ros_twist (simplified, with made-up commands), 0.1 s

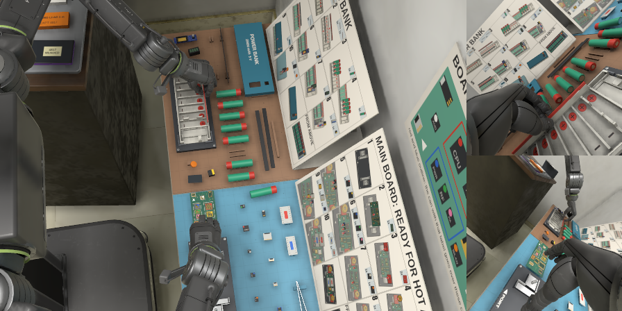R 409 -101 935, 0 0 -100, 9 100 0, 81, tips 13 -10 103, 18 89 104, 3 90 105, -11 90 102, -24 88 86. L 472 308 889, 7 0 -100, -99 10 -7, 0, tips 13 -33 105, 20 -45 105, 5 -44 105, -8 -35 52, -18 -34 47. Base. Camera 417 -417 2140, 7 39 -92, 99 -16 1

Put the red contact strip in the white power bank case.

right_twist: {linear: {x: 0.000, y: 0.000, z: 0.000}, angular: {x: 0.00, y: 0.00, z: 0.00}}
right_gripper: {position: 0.081}
right_thumb: {thumb_x: 0.000, thumb_y: 0.000, thumb_z: 0.000}
right_index: {index_x: 0.000, index_y: 0.000, index_z: 0.000}
right_middle: {middle_x: 0.000, middle_y: 0.000, middle_z: 0.000}
right_ring: {ring_x: 0.000, ring_y: 0.000, ring_z: 0.000}
right_little: {little_x: 0.000, little_y: 0.000, little_z: 0.000}
left_twist: {linear: {x: -0.003, y: 0.000, z: -0.011}, angular: {x: 0.00, y: 0.00, z: 0.00}}
left_gripper: {position: 0.000}
left_thumb: {thumb_x: 0.000, thumb_y: 0.000, thumb_z: 0.000}
left_index: {index_x: 0.000, index_y: 0.000, index_z: 0.000}
left_middle: {middle_x: 0.000, middle_y: 0.000, middle_z: 0.000}
left_ring: {ring_x: 0.000, ring_y: 0.000, ring_z: 0.000}
left_little: {little_x: 0.000, little_y: 0.000, little_z: 0.000}
cmd_vel: {linear: {x: 0.000, y: 0.000}, angular: {z: 0.00}}
